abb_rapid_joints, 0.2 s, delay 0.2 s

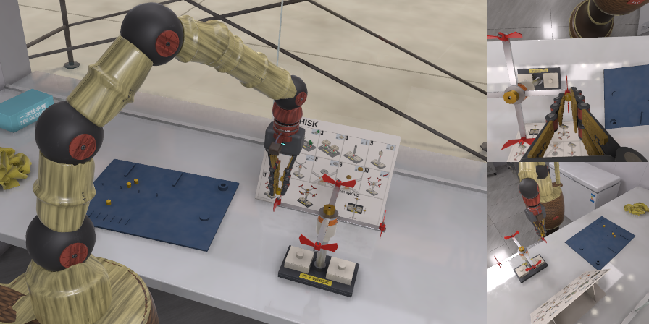R joints 30 12 27 87 0 54 -33, 536 -290 269, 0 1 -100, -5 100 1, 12. Torso joints 261. Base. Camera -560 -587 1094, 78 29 -55, 37 -93 4
MoveAbsJ [30.0,12.3,26.7,86.9,0.5,54.2,-33.2], vmax, fine, tool0;
g_MoveTo 12.5;
Set_torso [261.5];
Set_base [0.0,0.0,0.0];

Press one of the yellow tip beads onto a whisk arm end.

MoveAbsJ [30.1,12.5,27.0,87.1,0.1,53.4,-33.0], vmax, fine, tool0;
g_MoveTo 6.6;
Set_base [0.0,-0.1,0.0];
